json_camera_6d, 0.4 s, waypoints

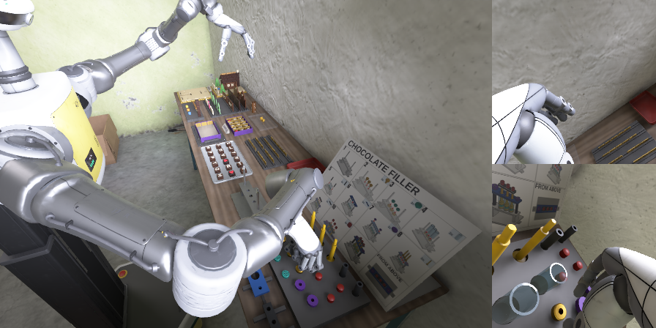R 152 277 680, -11 86 50, 61 45 -65, 18, tips 16 27 122, 17 75 123, 7 47 81, -11 44 71. L -37 -412 927, 4 80 60, -94 23 -25, 104, tips 9 10 133, 25 -112 135, 6 -113 135, -11 -113 131. Base. Camera 697, -4 -80 -60
{"right": {"position": [0.152, 0.277, 0.680], "rotation": [0.785, -0.230, 0.575, 0.609, 0.454, -0.650], "gripper": 0.018, "thumb": [0.016, 0.027, 0.122], "index": [0.017, 0.075, 0.123], "middle": [0.007, 0.047, 0.081], "ring": [-0.011, 0.044, 0.071]}, "left": {"position": [-0.037, -0.412, 0.927], "rotation": [0.333, 0.555, -0.762, -0.942, 0.229, -0.245], "gripper": 0.104, "thumb": [0.009, 0.010, 0.133], "index": [0.025, -0.112, 0.135], "middle": [0.006, -0.113, 0.135], "ring": [-0.011, -0.113, 0.131]}, "base": [0.000, 0.000, 0.000]}

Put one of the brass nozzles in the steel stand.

{"right": {"position": [0.154, 0.301, 0.696], "rotation": [0.785, -0.230, 0.575, 0.609, 0.454, -0.651], "gripper": 0.018, "thumb": [0.015, 0.026, 0.122], "index": [0.017, 0.075, 0.123], "middle": [0.007, 0.047, 0.081], "ring": [-0.011, 0.043, 0.071]}, "left": {"position": [-0.037, -0.412, 0.926], "rotation": [0.333, 0.556, -0.762, -0.942, 0.230, -0.244], "gripper": 0.104, "thumb": [0.009, 0.010, 0.133], "index": [0.025, -0.112, 0.135], "middle": [0.006, -0.113, 0.135], "ring": [-0.011, -0.113, 0.131]}, "base": [0.000, 0.000, 0.000]}
